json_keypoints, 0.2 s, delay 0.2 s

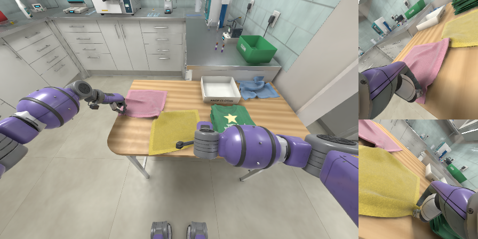R 437 -104 824, 8 -15 -98, 99 -13 10, 0, tips 16 39 123, 17 56 124, 6 45 63, -10 43 56. L 608 314 816, 0 0 -100, -76 65 0, 0, tips 15 -42 122, 17 -54 124, 7 -44 68, -10 -40 60. Base. Head 0 52. Camera 161 0 1308, 62 0 -78, 0 -100 0
{"right": {"points": [426.9, -85.6, 941.7, 426.7, -102.8, 822.5, 446.4, -105.5, 824.6], "thumb": [16.1, 38.7, 123.4], "index": [17.2, 55.9, 124.5], "middle": [6.3, 45.1, 62.7], "ring": [-10.0, 43.0, 55.8]}, "left": {"points": [608.6, 313.3, 935.9, 600.5, 320.0, 815.9, 615.8, 307.1, 815.8], "thumb": [15.4, -41.8, 122.3], "index": [16.8, -53.6, 123.7], "middle": [6.7, -43.8, 67.9], "ring": [-10.0, -40.3, 59.7]}, "base": [0.0, 0.0, 0.000], "head": [-0.002, 0.902]}

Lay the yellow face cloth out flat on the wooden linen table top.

{"right": {"points": [426.9, -85.8, 941.7, 426.6, -103.0, 822.5, 446.3, -105.7, 824.5], "thumb": [17.0, 55.6, 116.5], "index": [19.3, 40.3, 118.2], "ring": [-10.0, 42.8, 55.9]}, "left": {"points": [610.6, 311.7, 944.5, 602.5, 318.6, 824.5, 618.0, 305.5, 824.4], "thumb": [15.4, -39.8, 123.3], "index": [16.3, -55.5, 124.7], "middle": [6.7, -43.8, 68.7], "ring": [-10.0, -41.3, 61.2]}, "base": [-0.1, -0.2, 0.000]}
